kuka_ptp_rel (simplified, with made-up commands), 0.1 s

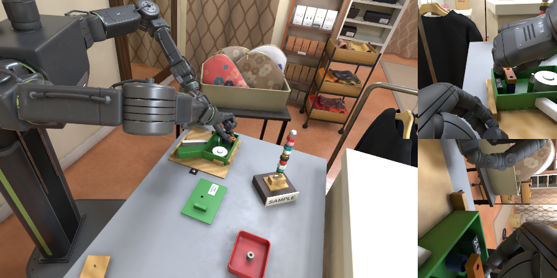R joints 99 17 -121 97 31 -45 40, 597 6 44, 58 -30 -76, 44 90 -2, 5, tips 13 27 105, 13 51 106, 6 37 55, -8 35 49, -18 34 45. L joints 98 54 -125 114 47 -15 95, 497 104 39, -11 -61 -78, -98 17 1, 18, tips 13 -24 104, 20 -56 105, 6 -54 105, -8 -36 47, -18 -35 43. Torso joints 658. Base. Camera 439 -676 585, 9 77 -63, 100 -6 8

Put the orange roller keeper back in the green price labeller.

R: PTP_REL {A1 -0.37, A2 0.00, A3 0.01, A4 -0.04, A5 -0.43, A6 -0.09, A7 0.18}
R: GRIP(0.6)
L: GRIP(3.2)
